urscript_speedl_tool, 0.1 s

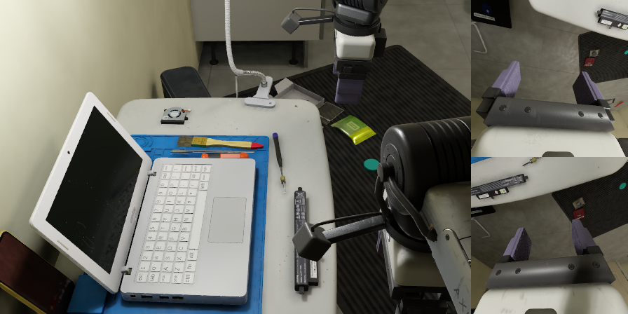R 155 534 726, -5 100 -2, 9 2 100, 73. L 144 480 300, 0 100 0, 7 0 100, 94. Camera 746, -4 69 72, 100 6 0

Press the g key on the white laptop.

speedl(in_tool([0.171, -0.109, 0.095, 0.17, 0.34, 0.16]), a=5) # right
rq_move(167) # right
speedl(in_tool([0.000, 0.000, 0.000, 0.00, 0.00, 0.00]), a=5) # left
rq_move(0) # left
